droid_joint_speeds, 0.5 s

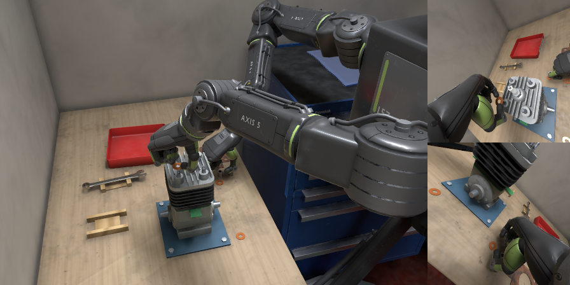R joints 63 83 -104 132 16 -48 79, 349 -308 21, 0 0 -100, 100 4 0, 18, tips 17 24 106, 17 70 108, 6 44 74, -10 40 66, -22 39 60. L joints 99 1 -100 77 84 -49 29, 505 -163 206, 0 0 -100, -61 80 0, 8, tips 17 -31 107, 18 -62 107, 6 -45 65, -10 -42 57, -22 -41 52. Torso joints 432. Base. Camera 666 440 706, -31 -76 -57, -93 38 0

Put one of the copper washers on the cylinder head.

[0.00, 0.00, 0.00, 0.00, 0.00, 0.00, 0.00, 0.81, 0.000, 0.000, 0.000, 0.000, 0.000, 0.000, 0.000, 0.000, 0.000, 0.000, 0.000, 0.000, 0.000, 0.000, 0.000, -0.02, -0.01, -0.01, -0.01, -0.01, 0.01, 0.00, 0.96, 0.000, 0.000, 0.000, 0.000, 0.000, 0.000, 0.000, 0.000, 0.000, 0.000, 0.000, 0.000, 0.000, 0.000, 0.000, 0.000, 0.000, 0.000, 0.000]
